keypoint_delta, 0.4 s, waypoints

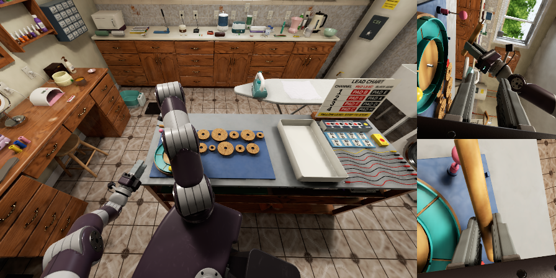R -220 724 653, -24 84 48, 7 -48 87, 19. L -333 661 351, 30 0 95, -1 -100 1, 31. Base. Head -69 52. Camera 853, 0 79 61, 100 0 0

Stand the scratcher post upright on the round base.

R539513427415450512430460501 L500500500500500500500500500 B500500500 E501500
